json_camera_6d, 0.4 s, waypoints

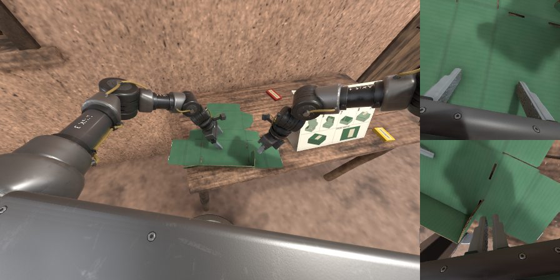R 237 46 659, -20 57 80, 80 -37 46, 9. L 56 -3 776, 51 52 69, -6 82 -57, 95. Base. Head 8 55. Camera 650, 0 -58 -82
{"right": {"position": [0.237, 0.046, 0.659], "rotation": [-0.562, -0.732, 0.384, 0.804, -0.373, 0.463], "gripper": 0.009}, "left": {"position": [0.056, -0.003, 0.776], "rotation": [0.858, -0.252, -0.446, -0.059, 0.816, -0.574], "gripper": 0.095}, "base": [0.000, 0.000, 0.000], "head": [0.141, 0.959]}

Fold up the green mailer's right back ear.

{"right": {"position": [0.269, 0.009, 0.694], "rotation": [-0.896, -0.398, 0.198, 0.435, -0.695, 0.572], "gripper": 0.022}, "left": {"position": [0.056, 0.006, 0.784], "rotation": [0.862, -0.245, -0.445, -0.064, 0.817, -0.574], "gripper": 0.096}, "base": [0.000, 0.000, 0.000], "head": [0.138, 0.958]}
